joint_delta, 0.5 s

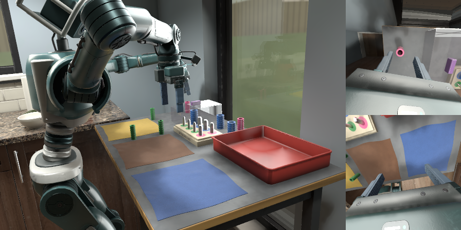R joints -12 119 29 131 -58 83 -131, 308 -280 208, 0 0 -100, 0 -100 0, 110. L joints 90 36 -83 62 84 -84 14, 633 279 121, 21 -4 -98, -19 -98 0, 56. Torso joints 419. Base. Camera -12 -1052 406, 37 89 -27, 91 -40 -6

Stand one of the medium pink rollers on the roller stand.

R501500500500500501500500 L431502499486473568493503
